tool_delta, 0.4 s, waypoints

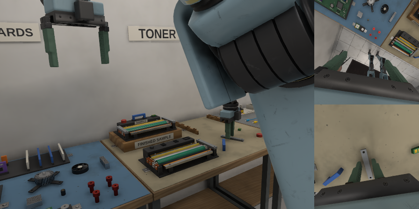R 316 364 976, 0 100 0, 65 0 76, 30. L -166 -2 500, 0 100 0, 69 0 73, 110. Base. Camera 384, -1 21 98, 100 5 0

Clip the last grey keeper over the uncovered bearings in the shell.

R500500504499500501500 L500500500 B500500500
